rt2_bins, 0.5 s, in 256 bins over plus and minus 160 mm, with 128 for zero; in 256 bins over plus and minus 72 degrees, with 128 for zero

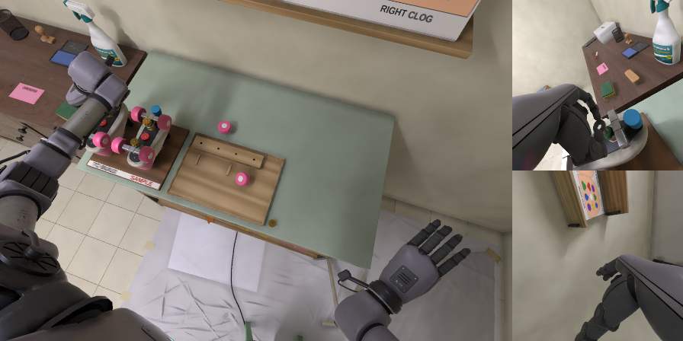R 444 -255 299, 75 -49 -44, 58 16 80, 96, tips 15 -12 123, 26 105 124, 5 106 125, -16 106 122, -40 102 103. L 345 729 178, 1 -1 -100, 35 -94 1, 8, tips 15 -29 108, 22 -61 110, 5 -45 64, -12 -42 57, -28 -40 52. Base. Head 33 69. Camera 207 30 869, 30 20 -93, 54 -84 0

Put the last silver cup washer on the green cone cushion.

0 128 128 128 128 128 128 0 128 128 128 128 128 128 128 128 128 128 128 128 128 128 128 127 129 123 129 128 128 255 128 128 128 128 128 128 128 128 128 128 128 128 128 128 128 128 128 128 128 128
